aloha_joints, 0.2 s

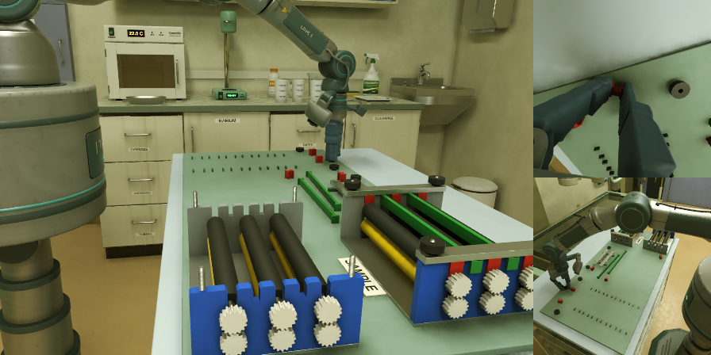R joints -12 77 47 0 55 -132, 756 150 27, 1 1 -100, -60 -80 -1, 16. Torso joints 283. Base. Camera 296 -905 296, 24 93 -28, 97 -25 1
[-0.203, 1.349, 0.828, 0.005, 0.954, -2.302, 0.18, 0.283, 0.000, 0.000, 0.000]

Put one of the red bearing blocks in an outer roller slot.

[-0.203, 1.349, 0.828, 0.005, 0.953, -2.303, 0.11, 0.283, 0.000, 0.000, 0.000]
